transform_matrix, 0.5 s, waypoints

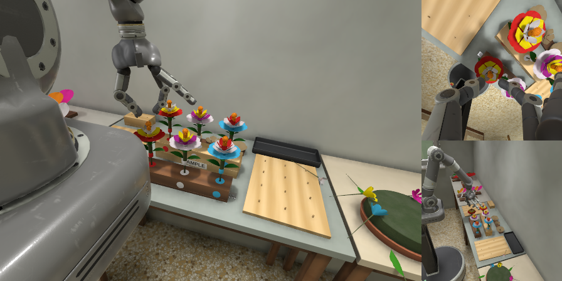R 452 97 241, 6 -8 -99, 61 -78 10, 27, tips 0 -26 176, 30 125 157, 0 24 178, -30 124 157. Base. Camera -23 -204 451, 85 19 -49, 27 -96 8
matrix: 0.788 0.613 0.064 0.452 0.616 -0.784 -0.077 0.097 0.003 0.100 -0.995 0.241; gripper: 0.027; thumb: 0.000 -0.026 0.176; index: 0.030 0.125 0.157; middle: 0.000 0.024 0.178; ring: -0.030 0.124 0.157
base: 0.000 0.000 0.000

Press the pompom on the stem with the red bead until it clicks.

matrix: 0.788 0.612 0.064 0.452 0.615 -0.784 -0.077 0.097 0.003 0.100 -0.995 0.316; gripper: 0.080; thumb: 0.000 -0.052 0.176; middle: 0.000 0.051 0.178; ring: -0.030 0.123 0.158
